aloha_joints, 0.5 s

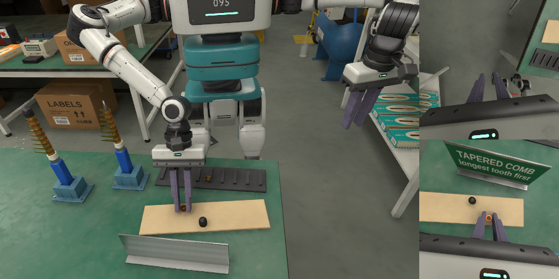R joints 96 21 -126 86 -110 49 82, 587 -133 25, 40 -2 -92, -6 -100 0, 18. L joints 96 58 -93 95 -82 95 -131, 457 324 177, -10 -3 -99, 21 -98 0, 26. Torso joints 364. Base. Camera 1028 -31 590, -79 -3 -62, 1 100 -6
[1.668, 1.011, -1.623, 1.651, -1.434, 1.665, -2.286, 0.20, 1.670, 0.366, -2.207, 1.509, -1.917, 0.859, 1.437, 0.14, 0.364, 0.000, 0.000, 0.000]

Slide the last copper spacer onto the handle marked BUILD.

[1.669, 1.011, -1.623, 1.651, -1.434, 1.665, -2.286, 0.20, 1.830, 0.468, -2.143, 1.645, -1.793, 0.965, 1.314, 0.13, 0.364, 0.000, 0.000, 0.000]
